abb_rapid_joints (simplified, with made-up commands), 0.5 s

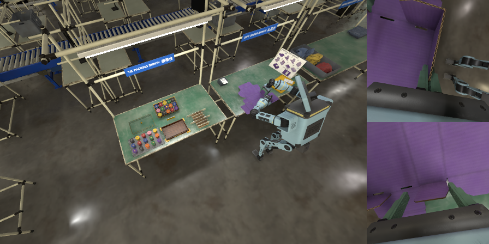R joints 95 16 -64 62 63 -92 -51, 637 -124 860, 7 6 -100, 100 2 7, 92. L joints 86 22 -74 102 69 -77 -14, 451 -17 838, 1 -38 -93, -100 -2 0, 3. Torso joints 415. Base. Camera -235 1539 2548, 48 -20 -85, -43 -90 -4
T_ROB_R: MoveAbsJ [94.9,15.8,-64.5,62.4,63.4,-91.5,-50.9], v10, fine, tool0;
T_ROB_R: g_MoveTo 92.5;
T_ROB_L: MoveAbsJ [86.1,22.0,-74.4,102.5,69.3,-77.2,-14.3], v10, fine, tool0;
T_ROB_L: g_MoveTo 2.6;
Set_torso [415.3];
Set_base [0.0,0.0,0.0];

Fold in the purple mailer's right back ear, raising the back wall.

T_ROB_R: MoveAbsJ [94.5,19.1,-62.4,72.4,67.5,-100.0,-44.7], v100, fine, tool0;
T_ROB_R: g_MoveTo 91.7;
T_ROB_L: MoveAbsJ [86.2,21.6,-74.6,101.9,68.7,-77.2,-13.6], v10, fine, tool0;
T_ROB_L: g_MoveTo 0.2;
Set_base [0.1,0.0,0.0];
